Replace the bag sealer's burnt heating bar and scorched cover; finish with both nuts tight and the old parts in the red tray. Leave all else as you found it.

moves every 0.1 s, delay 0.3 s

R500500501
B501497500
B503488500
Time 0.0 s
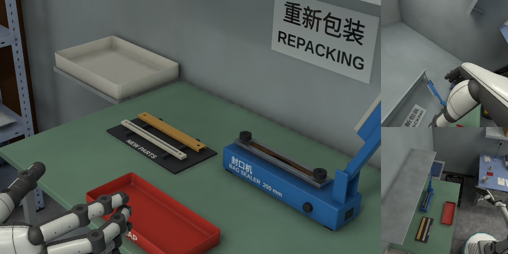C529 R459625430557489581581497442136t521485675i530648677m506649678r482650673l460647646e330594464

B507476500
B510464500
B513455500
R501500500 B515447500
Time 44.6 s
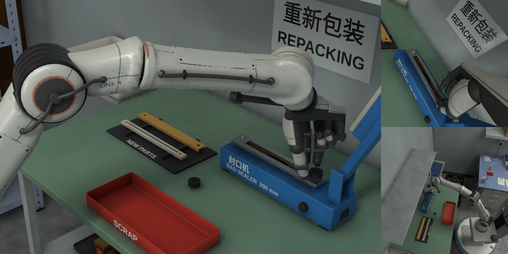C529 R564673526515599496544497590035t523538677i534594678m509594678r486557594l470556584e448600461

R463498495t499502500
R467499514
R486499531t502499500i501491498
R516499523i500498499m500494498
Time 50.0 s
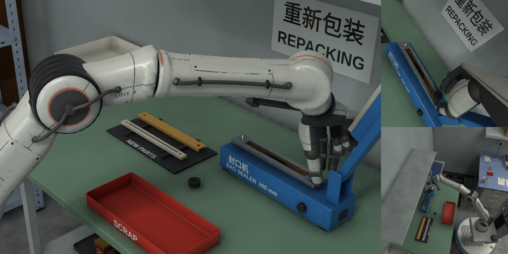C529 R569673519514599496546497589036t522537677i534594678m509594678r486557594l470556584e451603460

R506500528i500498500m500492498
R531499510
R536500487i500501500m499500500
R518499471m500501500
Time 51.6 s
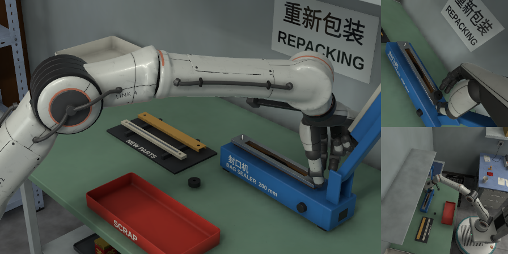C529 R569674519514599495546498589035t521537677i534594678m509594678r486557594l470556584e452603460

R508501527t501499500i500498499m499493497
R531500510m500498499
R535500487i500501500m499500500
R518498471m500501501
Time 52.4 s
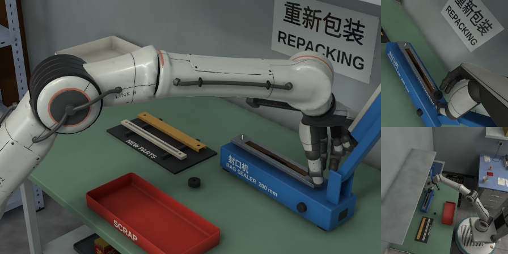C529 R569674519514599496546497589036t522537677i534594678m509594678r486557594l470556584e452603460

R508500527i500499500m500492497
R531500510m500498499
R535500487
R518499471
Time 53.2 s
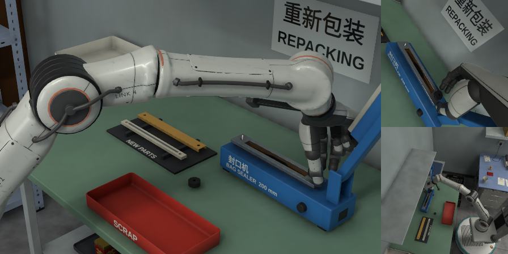C529 R569674519514599496546497589035t521537677i534594678m509594678r486557594l470556584e452603460

R507500527i500498500
R531500510
R537499488
R524498477t495503500
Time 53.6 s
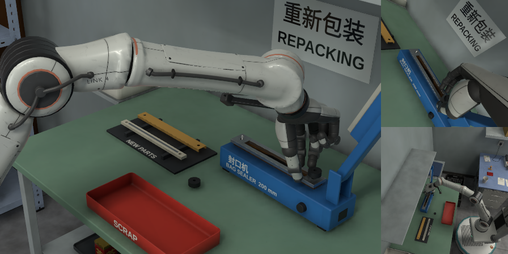C529 R561673525515599496547497588034t521539676i534594678m509594678r486557594l470556584e445598461

R505500482502502499500t491513499
R489499493501510499500t498505499
R485499499500520499500t500501500
R487498503500519499500
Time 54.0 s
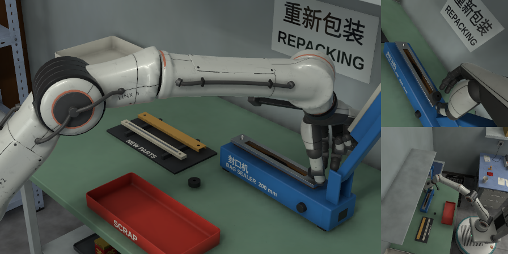C529 R571674520514599496547497588036t521537677i534594678m509594678r486557594l470556584e453604461

R493498503500510499500
hold
hold
hold
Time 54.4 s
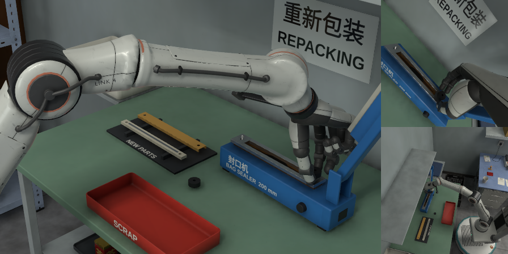C529 R566673520513599493566497575034t521539677i534594678m509594678r486557594l470556584e444597460

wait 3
R496499499500501500500
R494499499500502500500
R495498499
hold
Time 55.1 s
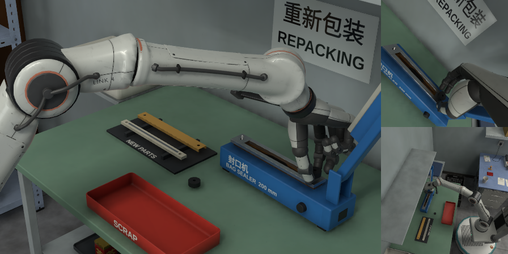C529 R566674520513599493567497575034t521539677i534594678m509594678r486557594l470556584e443596461

hold
hold
Rt501505500i500495500m500495500
hold
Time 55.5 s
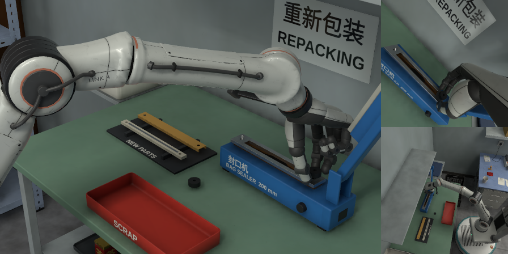C529 R565673520513599492568497574034t521539677i534594678m509594678r486557594l470556584e442596460

Rt500505500i500495500m500495500
Rt500504500i500499500m500495500
Rt500504500m500501500
Rt500502499i499497499m500499499
Rt500506498i499494498m500496498r500501498l500500498
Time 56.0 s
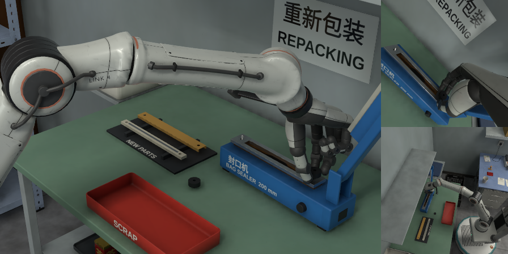C529 R565673520513599492568497574025t521544677i534591678m509590678r486557594l470556584e442596460

Rt501510497i499491498m500492498r500500496l501500496
R499499499500494500500t501512497i499491498m500492498r500500496l501501496
R498499499500484500500r500500496l501501496
R498499498500476501500i499490497r500500496l501501497
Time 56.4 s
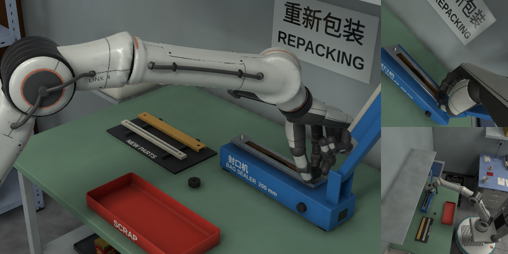C529 R565673520513599492568497574023t522546676i534591678m509590678r486557593l470556584e442596460

R498499498501472501500r500501496l501501497
R497498499501474501500t500511497i499488497m500496498r500501496l500501497
R496496499501480502500
R494493500501487502500m500497498r500501496l500501497
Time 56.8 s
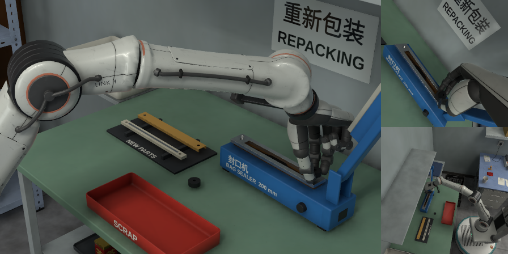C529 R566673520515599494552497585022t522547676i533593679m509587678r486557588l470557579e445598459

R495489500501491502500t502512496m499496498r499501496l500501497
R497488500500495501500
Rt504512497i499492498r499502498l500501498
R499498500500499501500t504510498i499493498m500497500
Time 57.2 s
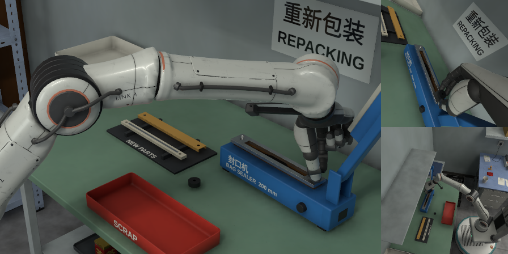C529 R565672519516599500524496597019t519548676i534590679m509585676r486558583l470558575e453603458

Rt503508498i499494498m500499500r500502499
Rr500502499
hold
hold
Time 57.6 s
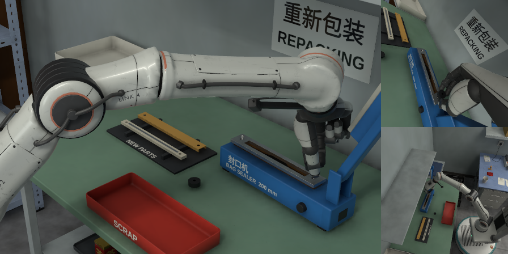C529 R565670520515599500520497598018t520548676i534590679m508584676r485560580l469560572e454604458

R497490499
R494482497500501500500
R485488491500506499500t502509498m500498499
R475503486500512499500t502508498
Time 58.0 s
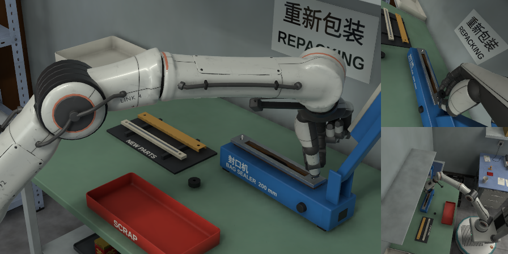C529 R565670520515599500520497598018t521548676i534591679m508584677r486561579l469560572e454604458

R467514482500516500500t502510497i498492498
R465520480500516500500t503512497i498491498m500497499
R464524479499516500500
R462526478499517500500
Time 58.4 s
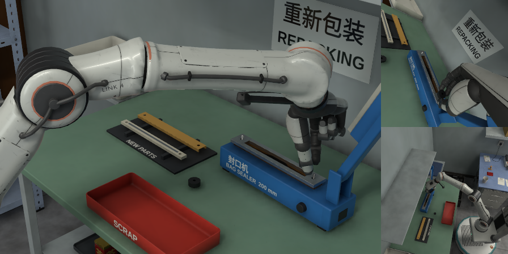C529 R559667516515599499530496595018t521548676i534591679m508584676r486561579l469560572e445597456

R466525481499516500500
R472526484499514500500
R481527489499509500500
R490526495
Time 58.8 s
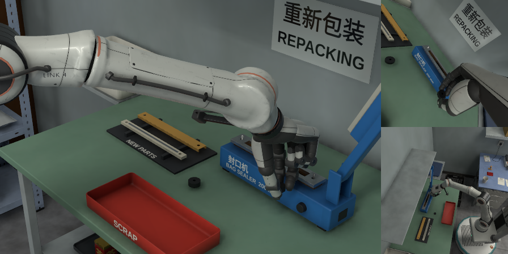C529 R544677507515599496553496585018t521548676i534591679m508584676r486561579l469560572e426586451

R496521498
R499516499t502511497
R499508499t502508498i499492498m501499500
hold
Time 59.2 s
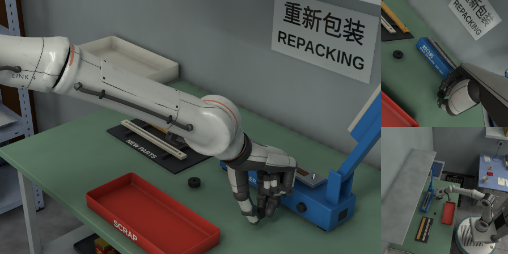C529 R536689502514599494565495576018t521548676i534591679m508584676r486561579l469560572e419584450

Rt502510497m500498499
R499502500t502511497i498491498
Rt502510497i498492498
Rt501504499i499497499m500499500
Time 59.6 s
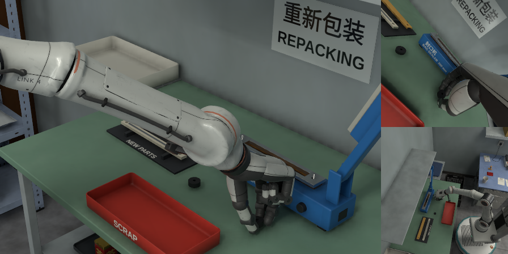C529 R536693502514599494564496576018t521548676i534591679m509584677r486561579l469560572e420584450

Rt500499500i500501500m501501500
Rt500499500i501502500m501502500
Rt500499500i500503500m500503500
Rt501498499i500504500m500503500
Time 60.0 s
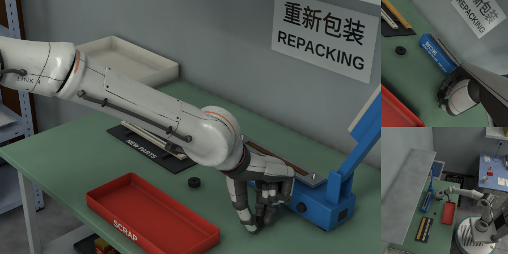C529 R535693502514599494564496576018t521547676i534590679m509584676r486561579l469560572e420584450

Rt501496500i500506501m500505501r500500501l500500501
Rt501489500i500511500m500511501r500500504l500499502
Ri500512500r500496508l501497507
Rt500494501i500510500r500498505l502495507
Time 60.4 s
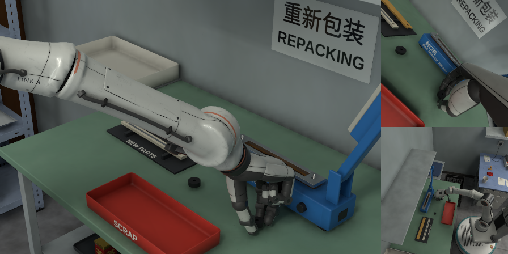C529 R535693502514599494564496576024t521544676i533592678m509587677r486561579l469560572e420584450

Ri500506500r500496506l501498507
Rt500498500i501502500m500501500r500497505
Rt500497500i500497500l500501504
Ri500494500r500500503
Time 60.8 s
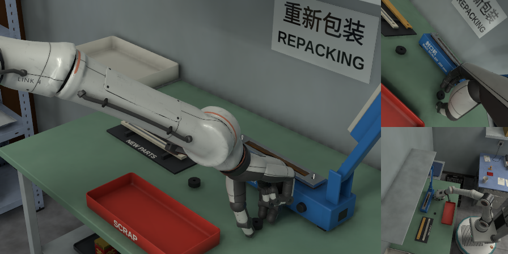C529 R535693502514599493564496576042t521536676i533602678m509597678r486558586l469556578e420584450

Rt500502500i500499500m500499500r500502503l501499502
R499500499t501506499i500499499m500497499r500502500l501500500
R499493499t501504500i500501500m500499500r500501500
R500482500t500497500i500501500m500504500
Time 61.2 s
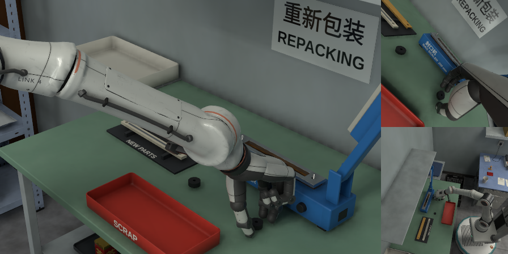C529 R536693502514599493564496576044t521535676i534602678m509598678r486556592l469556583e421584450

R501471503500500500500t500490501i500503501m500508501r500500501l500499501
R502466508500501501500i500502500
R507466520501503502500t500494500r500500501
R512466533502505503500
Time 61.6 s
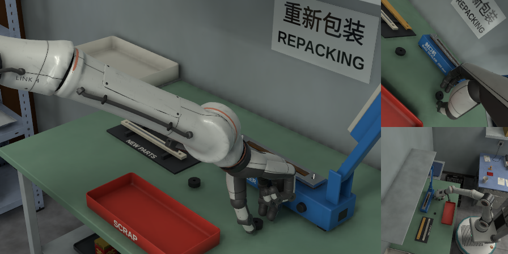C529 R536690502514599493564496576040t522538676i534602678m509598677r486557592l470556584e419584450

R516468543503506504500t500499500
R518467549504506504500
R517470547504506503500
R515473543504506502500
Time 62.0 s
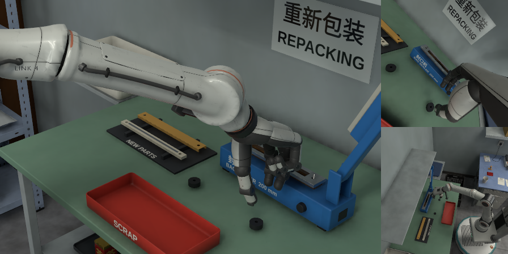C529 R538675510511599495568497574054t521529676i534604678m509604678r486557593l470555585e419584452

R512482537503505502500
R510493531503504502500
R507508519
R502519508
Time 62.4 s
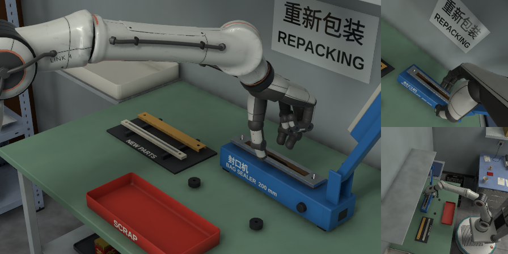C529 R546662531504600499574498567054t521528677i534604678m509604678r486557593l470555585e429589460

R499521501
R499515499
R499507498
hold
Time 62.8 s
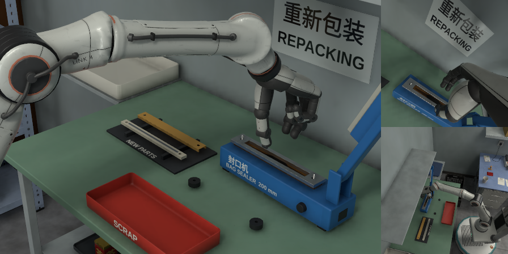C529 R549665541502600501577498564054t521528677i534604678m509604678r486557593l470555585e435593465

R499499499
hold
hold
R499506500
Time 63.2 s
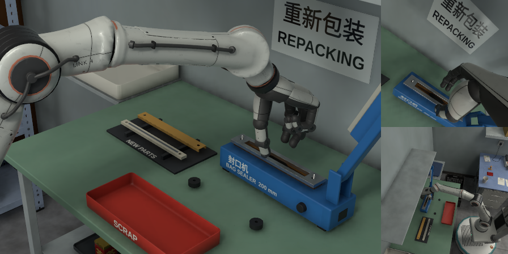C529 R549669540502600501577497564054t521528677i534604678m509604678r486557593l470555585e435593465

R499513501
R498516501501501500500
R498513500
R499510499500500500500
R499508499
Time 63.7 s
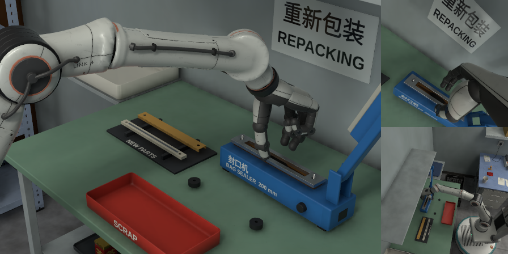C529 R549672541502600501577498564054t521528677i534604678m509604678r486557593l470555585e436593465

hold
R499500499
hold
hold
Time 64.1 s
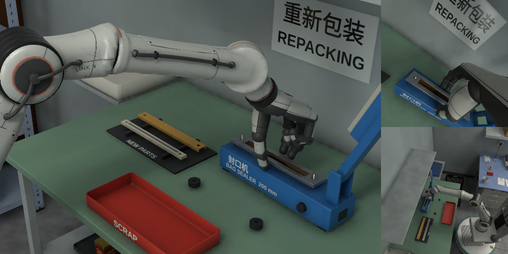C529 R548677541502600502577498564054t521528677i534604678m509604678r486557593l470555585e436593465

Rt500505500i500496500m500495500
hold
Rt500505500i500496500m500495500
Rt500504500i500496500m500495500
Rt500504500i500496500m500495500
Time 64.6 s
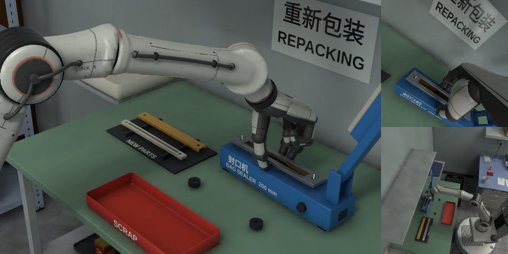C529 R548678541502600502577497564049t521531677i534602678m509602678r486557593l470555585e436593465

Rt500504500i500496500m500495500
Rt500504500i500496500m500499500
Rt500499500i500496500
Rt500503499i500499500m500497499
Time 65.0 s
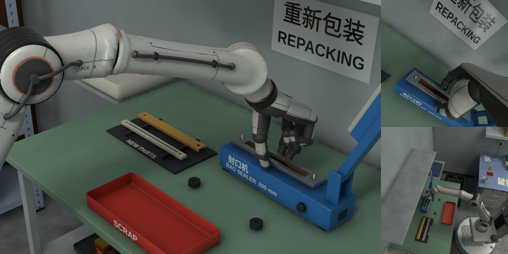C529 R548678541502600502577497564039t522536677i534597678m509596678r486557593l470555585e436593465

Rt500510498i499497499m499493498r500501497l500501497
Rt501517496i499494498m499491497r500500496l501501496
Rt501518496i499492498m499490497r500500496
Ri499492498r500500496l501501496
Rr500500496
Rr500501496l501501497
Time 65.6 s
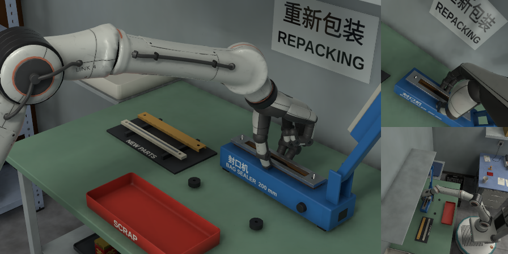C529 R548678541502600502577497564036t521538676i533595678m509595678r486557591l470556582e436593465

Rr499501496l500501497
hold
R500497500r499501496l500501497
R500494500
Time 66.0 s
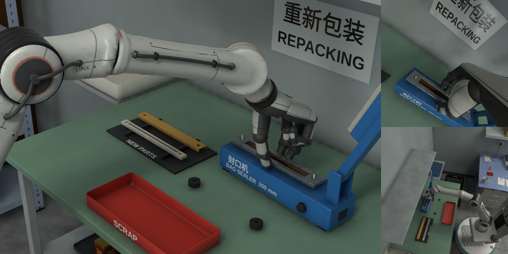C529 R548678541502600502577497564035t521539676i533595678m508595678r486557586l470557578e436593465

R500490500r500501497l500501497
R500485499
R500484499r500502498
R500486500
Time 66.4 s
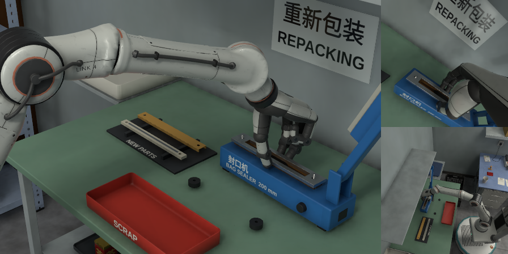C529 R548677541502600502577498564035t521538677i533595678m508594678r486558582l469558574e436594465

R499491500
hold
hold
hold
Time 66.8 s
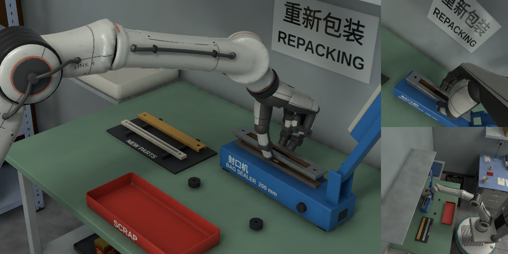C529 R549672541502600502577497564035t521538677i533595678m508594678r486560580l469559572e436593465

hold
hold
R490498494
R480497487
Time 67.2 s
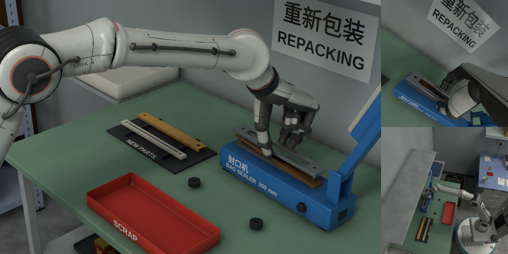C529 R549671541502600502577498564035t521538677i533595678m508594678r486560579l469559572e435593465

R468496480
R460497476499500500500
R456499474
R457503475498499500500
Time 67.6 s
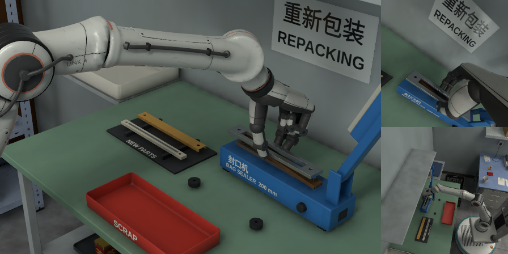C529 R545671538502600502577497564035t521538677i533595678m508594678r486560579l469559572e431590463

R463511478
R473518484
R482525490
R489528494
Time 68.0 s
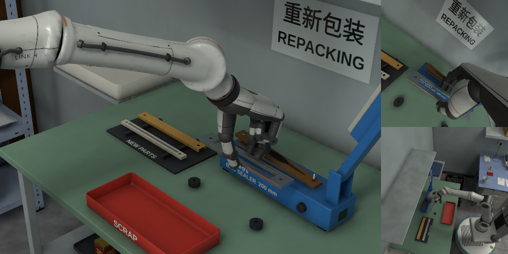C529 R527671528504600501577497564035t521538677i533595678m508594678r486560579l469559572e415583454

R494529496
R497527498
R499521499
R499513499
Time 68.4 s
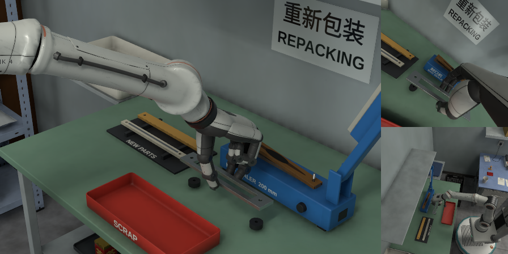C529 R518681523503600500577497564035t521538677i533595678m508594678r486560579l469559572e409582451

R499506499
hold
hold
Rt500513497i499494499m500493498
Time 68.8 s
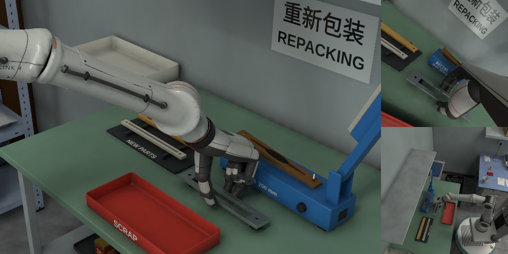C529 R518691522503600500577498564035t521538677i533595678m508594678r486560579l469559572e412582452

Rt500504499i500498499m500498499
R500500500t500499500i500501500m500501500
Rt500499500m500501500
Rt500499500i500502500m500502500
Rt500498500i500503500m500502500
Rt500495500i500506500m500507500r500499502l500499502
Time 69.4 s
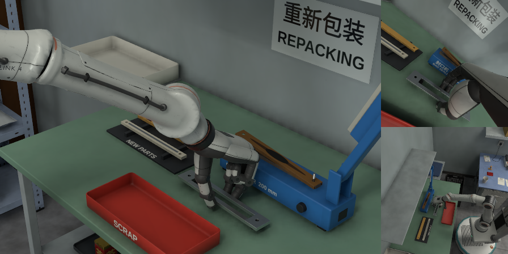C529 R518691522503600500577498564037t521537677i533595678m509595678r486560579l469559572e413582452

Rt500494500r500496504
Rt500496500r500498508l501497507
Rr500499506l501499504
Rr500500505l502497505
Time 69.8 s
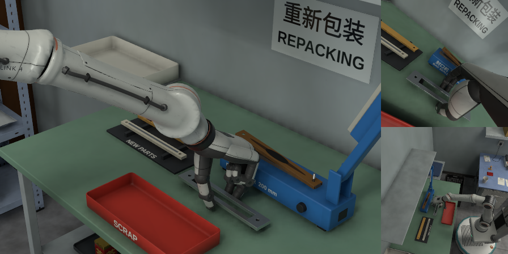C529 R518692522503600500577498564046t521533677i533600678m509600678r486559581l469559573e413582453

Rm500499499r500500503l501498504
Rr500500503l501498504
Rr500500503
Rr500500503l500501502
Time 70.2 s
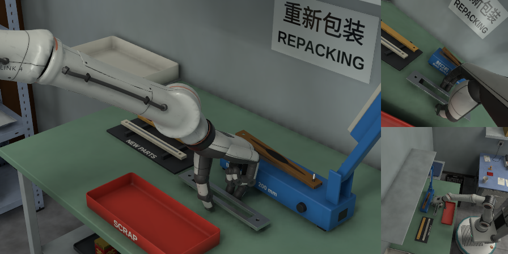C529 R518691522503600500577498564051t521530677i533602678m509603678r486557589l470555580e413582453

R499498500t500503500i500498500m500498500r500500503l500501502
R500488500t500505500i500496500m500496500
R502477500
R509469504501500500500t501511498i500496499m500495499r500500499l501501499
R517466510501500501500t500501500i500499500m500499500r499500500l501500500
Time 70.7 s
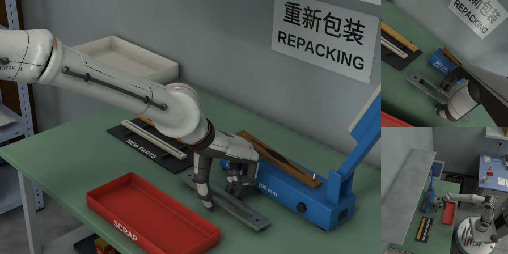C529 R518691522502600500577498564048t521532677i533601678m509601677r486557593l470555584e413582452

R531463518502501502500t501511498i500495500m500495499r500500499l500500499
R542463524504501503500t500496501i500501501m500502501r500500501l500500501
R544466525504500503500
R541469524504501502500t499493501
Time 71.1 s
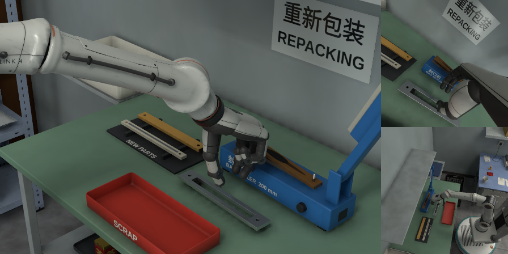C529 R523677526502600501577498564037t522539676i533597677m509596677r486557593l470555584e412582452

R537476521504501502500
R531487517504501501500
R518506510503500500500
R507519505
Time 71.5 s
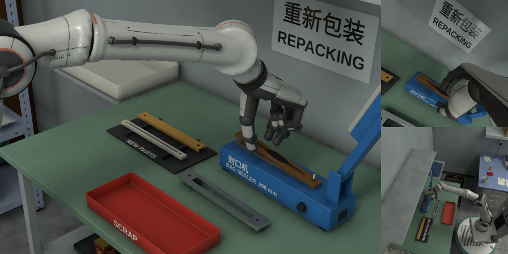C529 R544662538496600507578499563041t521536676i533598678m509598678r486557594l470556585e432590462

R501521501
R499515500
R499507499
hold
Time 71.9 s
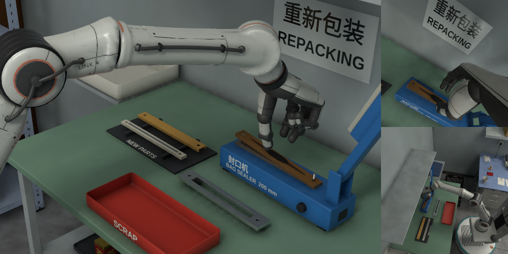C529 R549667541495600509577498563041t521535676i533598678m509598678r486557594l470556585e437594464

hold
hold
hold
R499505499
